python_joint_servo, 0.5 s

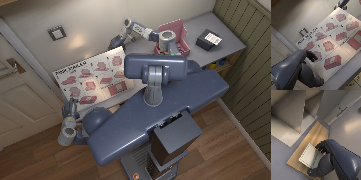R joints 17 79 -93 27 125 -71 -84, 643 -122 897, 1 1 -100, 9 100 1, 72, tips 15 6 125, 21 94 126, 4 91 125, -12 90 122, -28 90 108. L joints 86 -4 -22 134 63 -103 -51, 340 292 986, 41 -14 -90, -85 29 -44, 65, tips 15 -7 124, 24 -87 125, 6 -86 125, -10 -40 66, -22 -39 60. Torso joints 592. Base. Camera -202 181 1961, 43 -21 -88, -51 -86 -4
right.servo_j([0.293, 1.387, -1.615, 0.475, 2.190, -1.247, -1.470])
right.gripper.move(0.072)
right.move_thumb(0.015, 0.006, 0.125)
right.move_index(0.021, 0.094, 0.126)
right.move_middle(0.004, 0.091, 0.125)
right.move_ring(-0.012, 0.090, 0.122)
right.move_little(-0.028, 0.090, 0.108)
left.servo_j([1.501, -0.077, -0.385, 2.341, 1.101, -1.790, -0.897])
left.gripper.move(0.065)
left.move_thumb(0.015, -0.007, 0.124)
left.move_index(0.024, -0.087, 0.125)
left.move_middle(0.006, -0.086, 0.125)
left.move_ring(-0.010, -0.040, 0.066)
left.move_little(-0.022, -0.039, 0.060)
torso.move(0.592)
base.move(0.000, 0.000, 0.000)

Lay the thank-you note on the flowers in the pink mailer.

right.servo_j([0.536, 1.471, -1.637, 0.686, 2.195, -1.220, -1.311])
right.gripper.move(0.057)
right.move_thumb(0.015, 0.010, 0.125)
right.move_index(0.021, 0.095, 0.126)
right.move_middle(0.004, 0.087, 0.125)
right.move_ring(-0.012, 0.089, 0.122)
left.servo_j([1.501, -0.073, -0.386, 2.342, 1.103, -1.791, -0.892])
left.move_middle(0.006, -0.086, 0.126)
left.move_little(-0.021, -0.039, 0.060)
torso.move(0.591)
